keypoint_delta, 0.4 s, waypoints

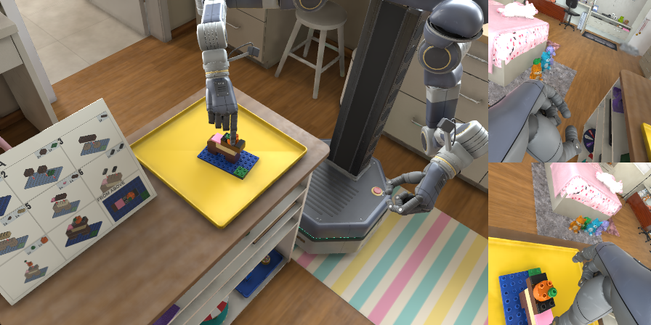R -24 766 768, -1 100 -4, 24 -4 -97, 71, tips 15 -12 123, 15 105 124, 6 43 74, -10 41 66, -21 39 59. L 343 751 529, -81 58 10, 13 1 99, 4, tips 17 -33 106, 18 -61 108, 7 -43 74, -10 -41 66, -22 -40 59. Base. Camera 916, 2 77 64, 100 -3 0

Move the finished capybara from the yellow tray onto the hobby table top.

R494498500516500498506501508t500505502i500491502m500500500r500500499l500500500 L500500500500500495501500504t500500500i501500499m500500500r500500500l501500500 B500500500
